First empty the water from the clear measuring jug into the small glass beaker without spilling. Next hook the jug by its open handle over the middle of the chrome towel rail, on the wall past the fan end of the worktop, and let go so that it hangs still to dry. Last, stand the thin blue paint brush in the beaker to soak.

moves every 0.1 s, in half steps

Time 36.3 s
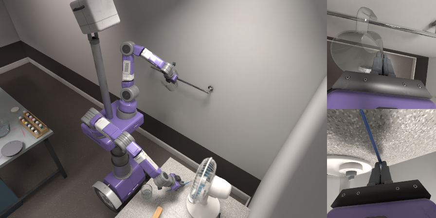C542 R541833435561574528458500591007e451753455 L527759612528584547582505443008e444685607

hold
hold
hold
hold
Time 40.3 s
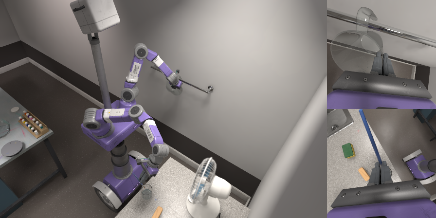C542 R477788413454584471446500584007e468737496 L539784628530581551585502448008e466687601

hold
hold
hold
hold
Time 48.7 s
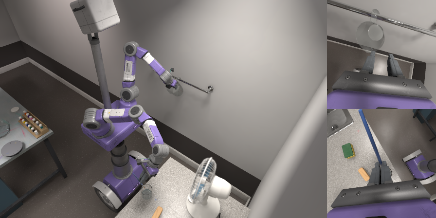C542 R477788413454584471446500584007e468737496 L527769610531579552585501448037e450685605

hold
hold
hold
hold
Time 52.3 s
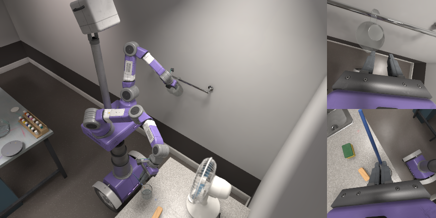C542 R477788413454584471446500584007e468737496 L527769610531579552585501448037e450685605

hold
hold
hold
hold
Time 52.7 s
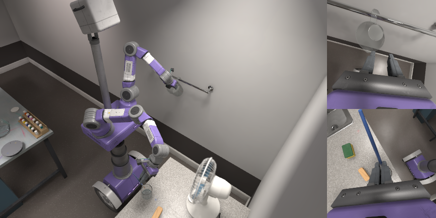C542 R477788413454584471446500584007e468737496 L527769610531579552585501448037e450685605

hold
hold
hold
hold
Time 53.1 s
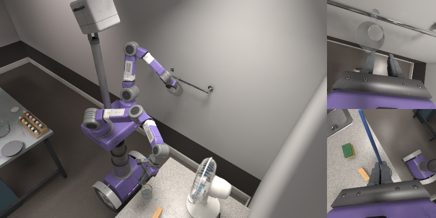C542 R477788413454584471446500584007e468737496 L527769610531579552585501448037e450685605

hold
hold
R502508502
R504520501502500498500
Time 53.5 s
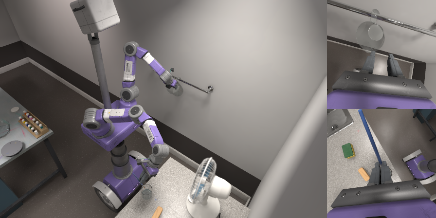C542 R477789413454584471446500584007e468738496 L527769610531579552585501448037e450685605

R506536503
R507548505501500496500
R511560509503500495500
R513568508503500494500
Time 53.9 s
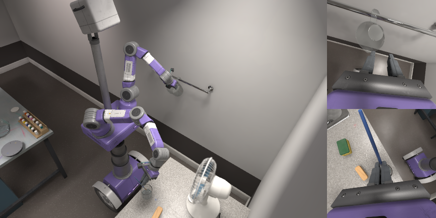C542 R479799415456585472446499584007e469742496 L527769610531579552585501448037e450685605

R511566507503500494500
R509560507505500493500
R506550503505500491500
R502544502505500491500
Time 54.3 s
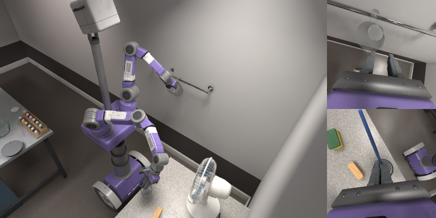C542 R481812416460588475446500584007e470746496 L527769610531579552585501448037e450685605

R502532502505500491500
R500522502505500493500
R500512500503500495500
R500506500502500498500
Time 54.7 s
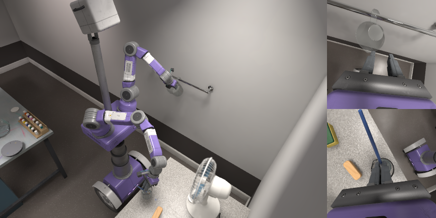C542 R481817416465591478446499584007e470747495 L527769610531579552585501448037e450685605

hold
R500500500500500500513
hold
hold
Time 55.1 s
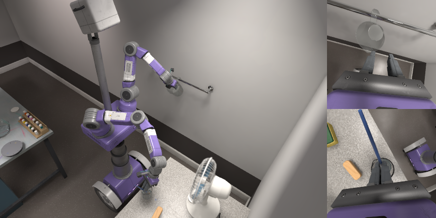C542 R481817416465591478446499584007e470747495 L527769610531579552585501448037e450685605

hold
hold
hold
hold
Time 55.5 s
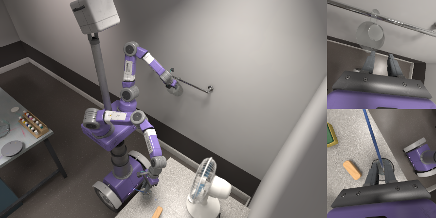C542 R481817416465591478446499584020e470747495 L527769610531579552585501448037e450685605

R504494501
R507484505
R513466508
R518450512
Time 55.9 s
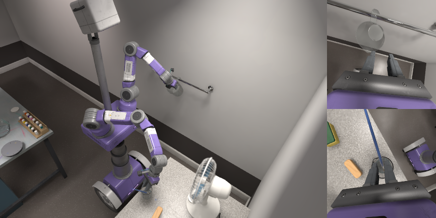C542 R482813417465591478446499584020e470745495 L527769610531579552585501448037e450685605

R524434515
R529424518
R529426518
R524436515
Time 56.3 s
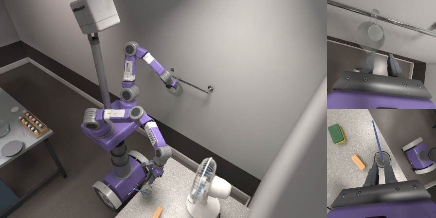C542 R488798421465591478446500584020e468739496 L527769610531579552585501448037e450685605

R515458510
R509478505
R502492502
hold
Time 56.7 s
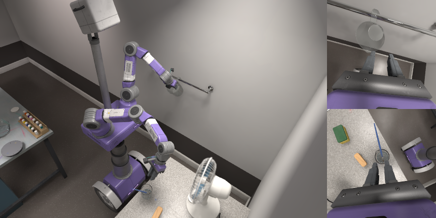C542 R490792422465591478446500584020e468737496 L527769610531579552585501448037e450685605

hold
hold
hold
hold
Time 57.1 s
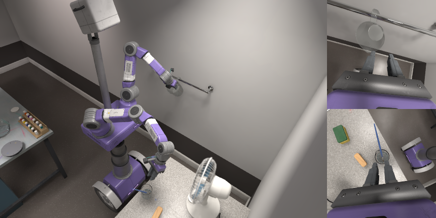C542 R490792422465591478446499584020e468737496 L527769610531579552585501448037e450685605

hold
hold
hold
hold
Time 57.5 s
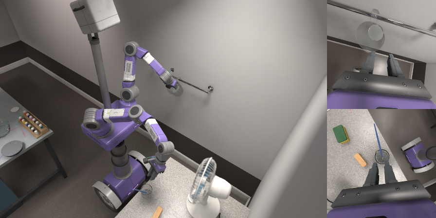C542 R490792422465591478446499584020e468737496 L527769610531579552585501448037e450685605

hold
hold
hold
hold
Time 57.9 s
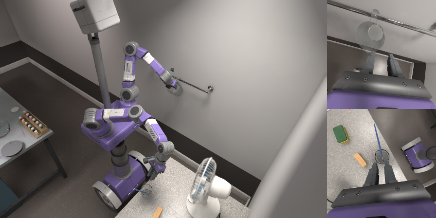C542 R490792422465591478446499584020e468737496 L527769610531579552585501448037e450685605

hold
hold
hold
hold
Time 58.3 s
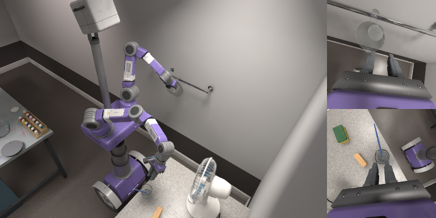C542 R490792422465591478446499584020e468737496 L527769610531579552585501448037e450685605

hold
hold
hold
hold
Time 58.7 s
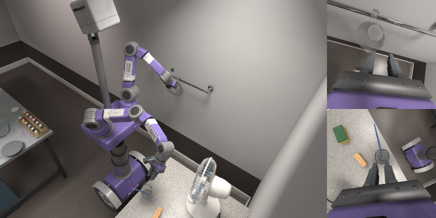C542 R490792422465591478446499584020e468737496 L527769610531579552585501448037e450685605

hold
hold
hold
hold
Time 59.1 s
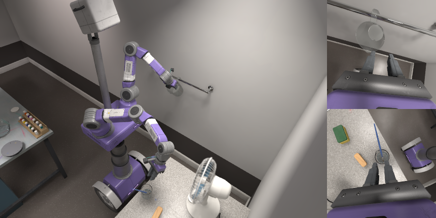C542 R490792422465591478446499584020e468737496 L527769610531579552585501448037e450685605

hold
hold
hold
hold
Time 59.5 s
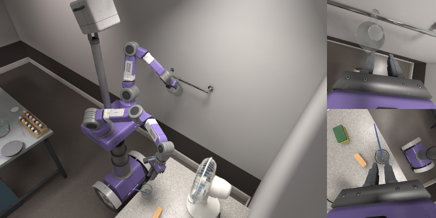C542 R490792422465591478446499584020e468737496 L527769610531579552585501448037e450685605

hold
hold
hold
hold
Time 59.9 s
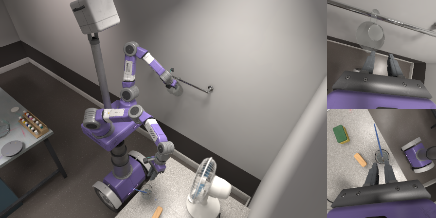C542 R490792422465591478446499584020e468737496 L527769610531579552585501448037e450685605

done
